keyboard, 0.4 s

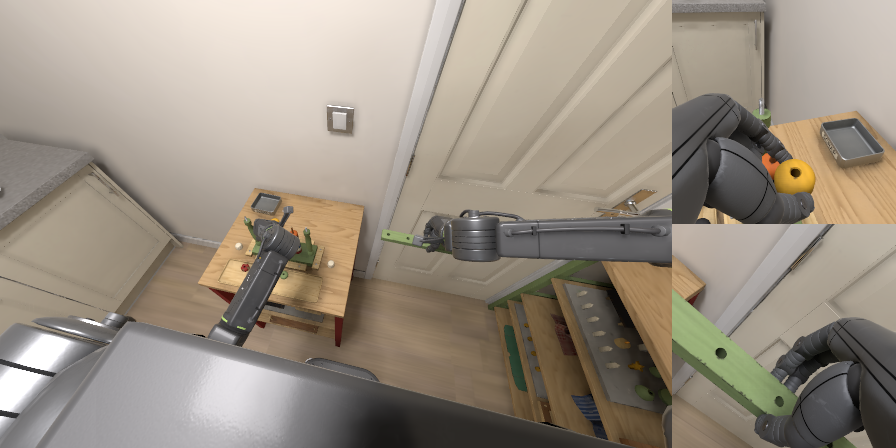R 234 484 291, 0 100 0, 22 0 97, 23, tips 13 22 104, 20 57 105, 5 57 105, -8 36 47, -18 35 43. L -199 580 423, 14 73 67, 98 0 -21, 15, tips 13 -20 104, 13 -57 105, 5 -38 53, -8 -35 47, -18 -35 43. Base. Head 12 54. Camera 1581, 0 81 59, 100 0 0

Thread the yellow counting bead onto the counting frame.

R> x15 L> d1 f35 w1 x15
